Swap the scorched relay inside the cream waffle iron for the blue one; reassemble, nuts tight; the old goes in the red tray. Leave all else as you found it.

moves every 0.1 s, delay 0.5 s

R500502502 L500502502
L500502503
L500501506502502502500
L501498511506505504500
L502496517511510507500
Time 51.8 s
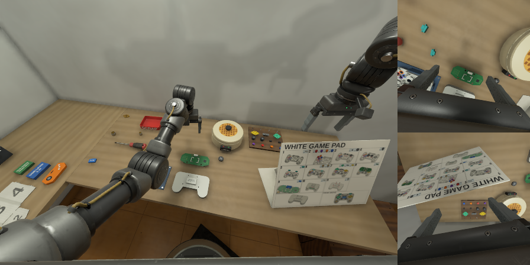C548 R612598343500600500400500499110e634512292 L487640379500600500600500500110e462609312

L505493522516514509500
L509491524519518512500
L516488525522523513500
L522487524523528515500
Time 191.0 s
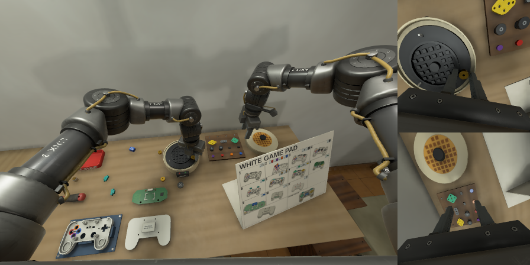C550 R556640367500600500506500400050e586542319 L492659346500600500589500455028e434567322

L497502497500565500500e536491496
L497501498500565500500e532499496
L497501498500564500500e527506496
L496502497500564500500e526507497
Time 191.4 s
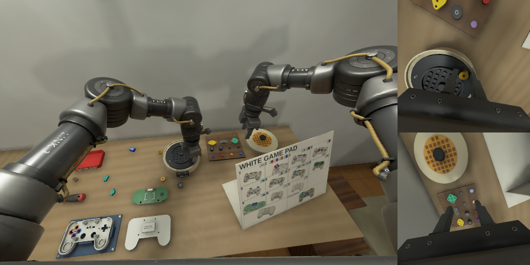C550 R556640367500600500506500400050e586542319 L492659346500600499523499403028e437559322

L496502497500564500500e525508496
L496501497500564501500e527509497
L497501498500564501500e528509496
R499501496 L497502497500565500500e526509497
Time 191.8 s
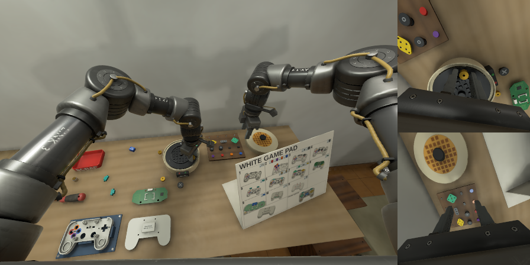C550 R556640367500600500506500400050e585542319 L492659346500600499438499421028e440553322

L497501498500565500500e525507497
L497502497500564500500e526506497
L497502497500564500500e526507497
L497500498499564500500e525508496
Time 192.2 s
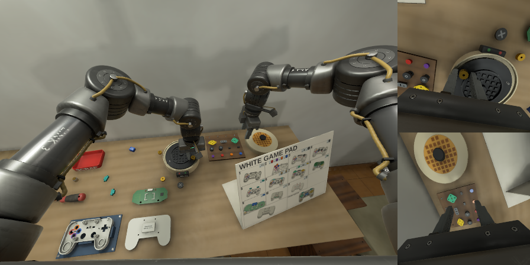C550 R556640367500600500506500400050e585542319 L492659346499600500400499498028e440553322

L496502498500564501500e525511497
L497503497500565500500e526508497
L497501498500564500500e527504497
L497501498500564500500
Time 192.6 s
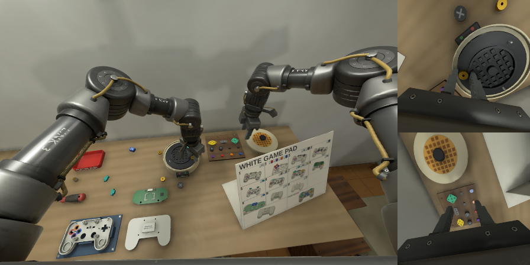C550 R556640367500600500506500400050e586542319 L492659346499600500436499577028e440553322

L497502498500560501472
L498500499500540500500
L497501498
L497501498500503500500
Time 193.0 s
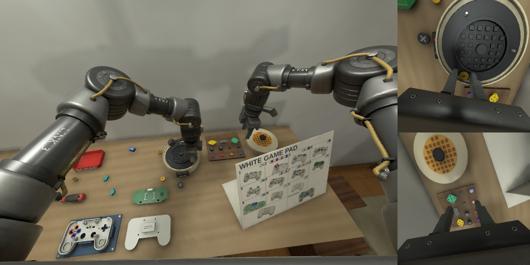C550 R556640367500600500506500400050e586542319 L492659346500600500519500598028e440554322

L497501498500497500500
L497501498500476500500
L497501498500452501500
L497501497500439501500
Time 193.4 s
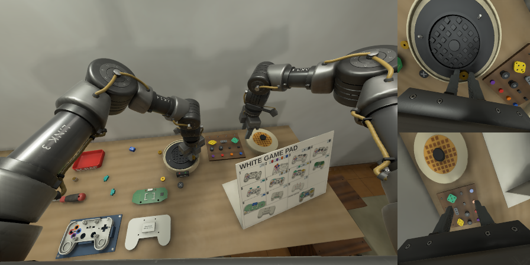C550 R556639367500600500506500400050e586542319 L492659346500600500582500557020e443549322

L497501497500435501500
L497501497500435500500
L497501497500435500500
L497501496500435500500
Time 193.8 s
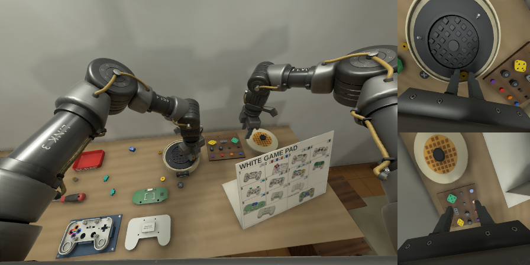C550 R556639367500600500506500400050e586542319 L492659346500600500577500564020e442550322

L497501496500435501500
L497501496500436501500e525515495
L497501495500436501500e527508496
L497501495500436501500e527504496
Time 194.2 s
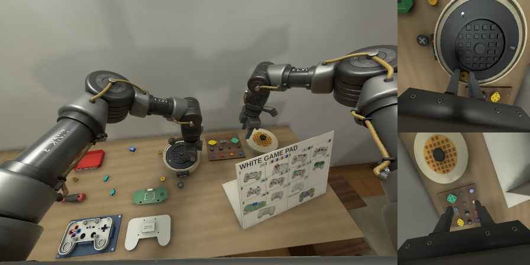C550 R556639367500600500506500400050e586542319 L492659346499600500501500600020e438557322

L496501495500436501500e531502498
L496501495500436501500e529501497
L496501495500437501500e529502497
L496501495500436501500e529501497
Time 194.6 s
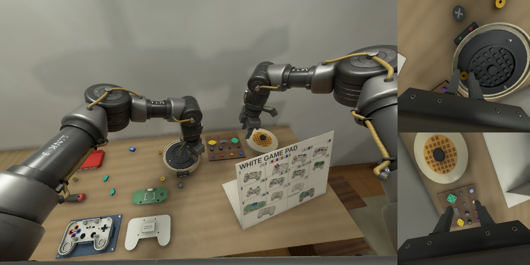C550 R556640367500600500506500400050e586542319 L492659346500600500423500563020e435565322

L496501495500436501500e532501498
L496501495499436501500e530503497
L496501496499436501500e530503497
L496502496500437501500e530501497
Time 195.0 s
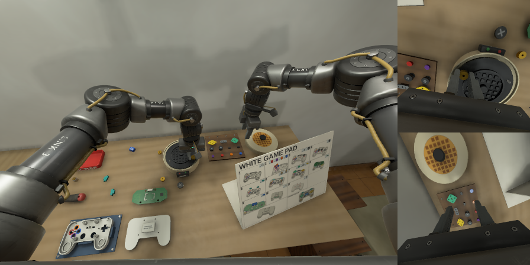C550 R556640367500600500506500400050e585542319 L492659346500600500402500480020e435565322

L496502495500437502500e532501497
L496502495499436501500e529502497
L496502495499436501500e530502497
L496502495500436501500e529502497
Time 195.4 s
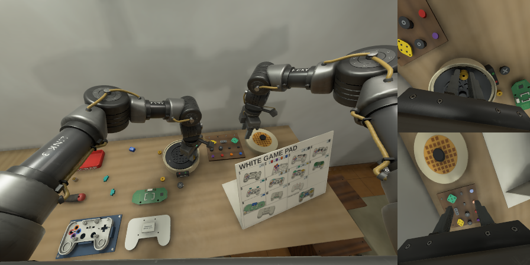C550 R556640367500600500506500400050e585542319 L492659346500600499454500411020e434565322

L496502495500440501510e529502497
L496502495500461501508
hold
hold
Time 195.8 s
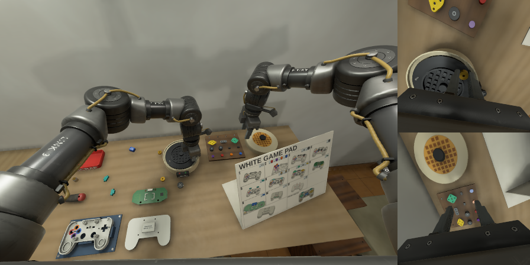C550 R556640367500600500506500400050e585542319 L492659347500600500540500408020e434566322

L499501496
L499501496
hold
hold
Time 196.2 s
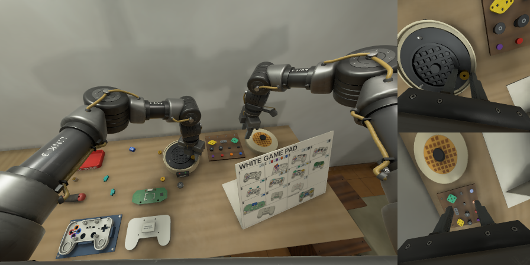C550 R556640367500600500506500400050e585542319 L491659346500600500593500462030e434566321

hold
hold
L497501497499525500500
L497501497499550500500
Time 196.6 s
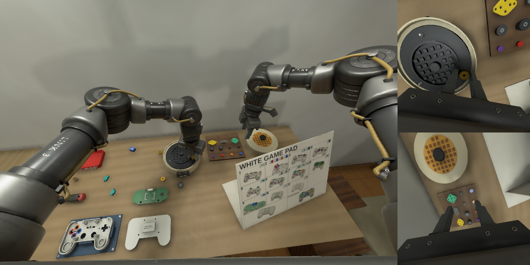C550 R556640367500600500506500400050e586542319 L492659346500600500593500464028e435566322

L498501497500564500500e535484498
L498501496500564500500
L497501498500565500500
L497501498500564500500
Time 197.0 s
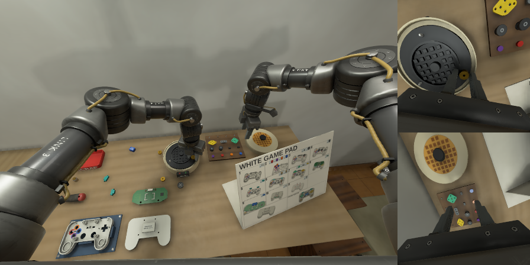C550 R556640367500600500506500400050e586542319 L492659346500600500593500462028e435566322

L497501498500564500500
L496501498500565500500e532496496
L496501498500565500500e529503497
L497502497500564500500e526508496
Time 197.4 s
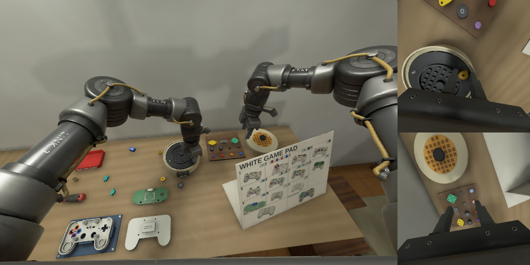C550 R556640367500600500506500400050e586542319 L492659346500600499532499405028e437560322

L497502497500564500500e526508496
L496502497500564501500e528508497
L497502497500565501500e528508496
L497501497500564500500e525508497
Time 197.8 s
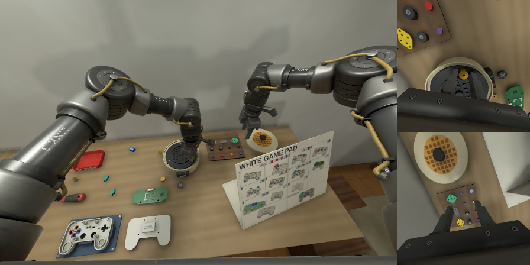C550 R556640367500600500506500400050e586542319 L492659347500600500446499416028e440554322

L497501497499564500500e526507496
L496502498499564500500e526509497
L497502498500565500500e526507496
L497501498500565500500e526507496
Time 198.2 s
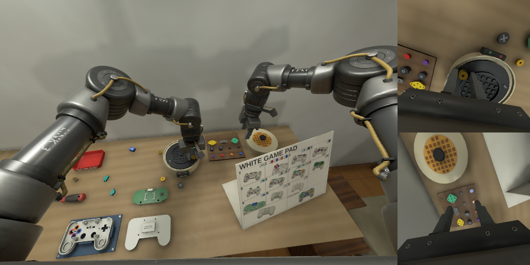C550 R556640367500600500506500400050e586542319 L492659346499600500401499488028e440553322

L497501498500565500500e528505497
L497501498500565500500e526507497
L497501498500565500500e524509496
L497501497500564500500e523509495
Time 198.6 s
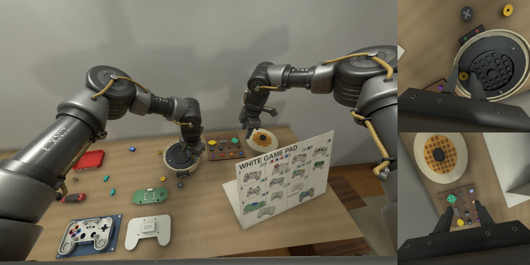C550 R556639367500600500506500400050e586542319 L492659346499600499428500569028e440553322

L496502497500564500500
L496502498500561500472
L497501499500539500500
hold
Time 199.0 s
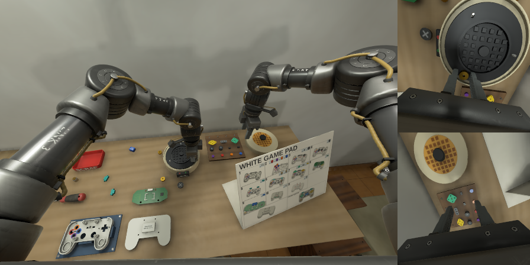C550 R556640367500600500506500400050e586542319 L492659346500600500509500600028e440553322

L497501497500503501500
L497501497500497501500
L497501497500476501500
L497501497500452501500
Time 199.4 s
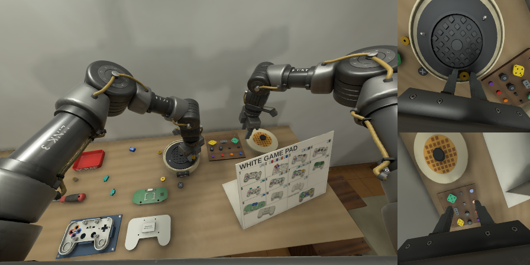C550 R556640367500600500506500400050e586542319 L492659346500600500580500559026e442551322

L497501497500439500500
L497501497500436500500
L497501497500435500500
L497501497500436501500
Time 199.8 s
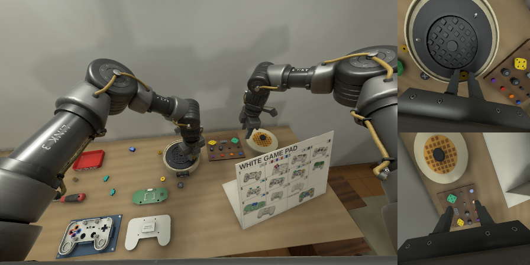C550 R556640367500600500506500400050e586542319 L492659346500600500582500558020e442549321

L497501497500436501500
L497501496500436501500
L497502496500435500500e524515496
L497502496500435500500e527507497
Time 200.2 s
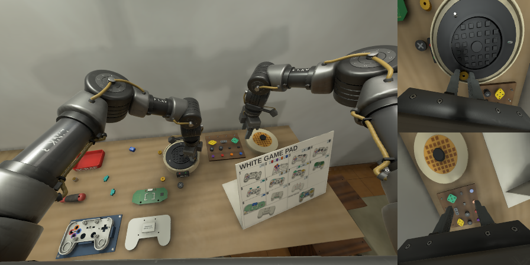C550 R556640367500600500506500400050e586542319 L492659346500600500513500599020e439556322

L497502496500436501500e528504496
L497502496500437501500e528504496
L497502496500436501500e529502496
L497502496500436501500e531502497
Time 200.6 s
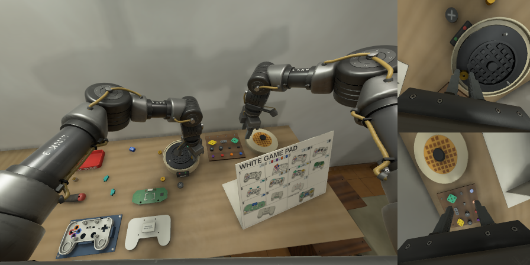C550 R556640367500600500506500400050e586542319 L492659346499600500432500573020e436564322

L497502496500436501500e530503497
L496502496500436501500e528502497
L496502496500436501500e531501498
L496502496499436501500e529503497
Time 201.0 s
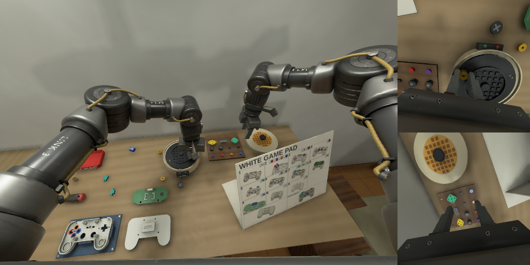C550 R556639367500600500506500400050e585542319 L492659347500600499400500493020e435565322

L496502496499436501500e530503497
L496502496500436501500e529501497
L496502496500436501500e531502498
L496502496499436501500e529503497
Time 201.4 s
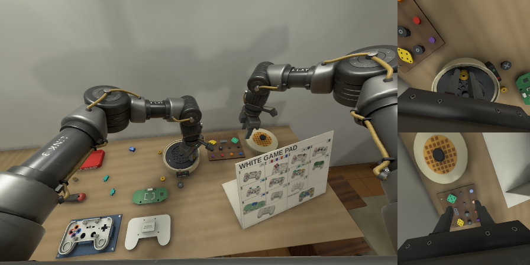C550 R556639367500600500506500400050e585542320 L492659347500600500443500418020e435565322

L496502496499435501500e530502497
L497502495500441501500e530504497
L497500495500461501500e529504497
L497499495
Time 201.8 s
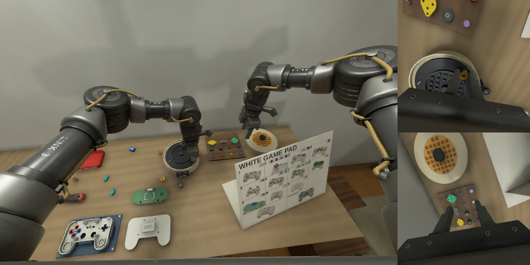C550 R556640367500600500506500400050e585542320 L492659347501600500528500404020e434565322

hold
hold
hold
L497496496500500501500
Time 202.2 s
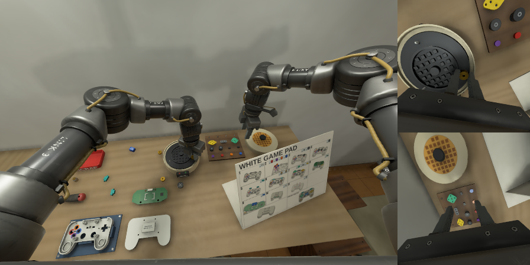C550 R556640367500600500506500400050e585542319 L492659347500600500590500457020e434566322

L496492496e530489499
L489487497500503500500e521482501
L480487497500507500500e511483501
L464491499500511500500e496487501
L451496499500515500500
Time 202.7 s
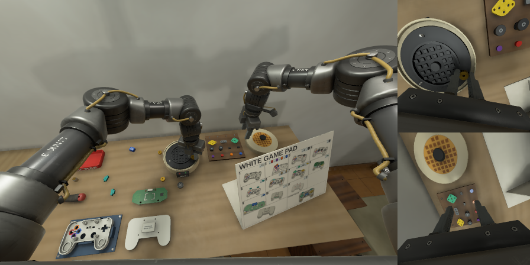C550 R556640367500600500506500400050e586542319 L492659346500600500593499463020e434566321

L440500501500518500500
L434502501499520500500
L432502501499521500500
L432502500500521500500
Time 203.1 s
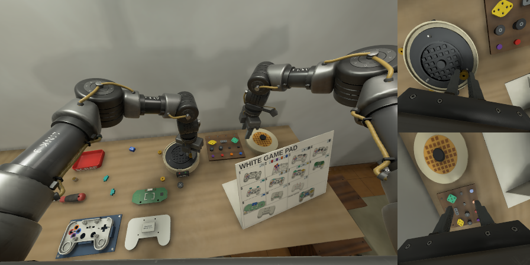C550 R556639367500600500506500400050e585542319 L488654347500600500592500460020e430560322

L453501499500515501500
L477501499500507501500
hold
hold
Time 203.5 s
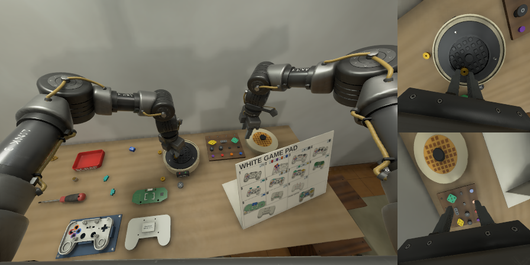C550 R556639367500600500506500400050e586542319 L468653347501600500580499440010e412556321

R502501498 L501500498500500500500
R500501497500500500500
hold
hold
